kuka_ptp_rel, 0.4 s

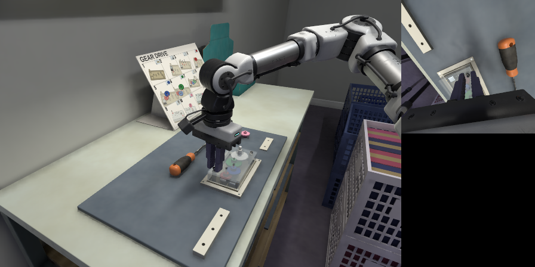R joints 62 112 -90 121 -71 78 156, 651 1 67, 1 0 -100, 99 -16 1, 14. Torso joints 555. Camera 422 442 418, 46 -75 -47, -85 -52 0

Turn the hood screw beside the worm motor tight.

PTP_REL {A1 -0.10, A2 -1.69, A3 0.91, A4 0.14, A5 -1.01, A6 1.72, A7 -14.80}
